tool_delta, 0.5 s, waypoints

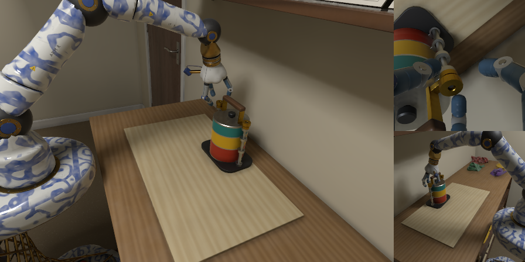R 90 375 812, 19 95 23, 64 -30 71, 45, tips 0 -30 146, 27 16 147, -27 15 147. Base. Camera 589, 3 54 84, 100 -5 0

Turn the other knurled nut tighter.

R490500504515501472491t500504500i496497500m504498500 B500500500
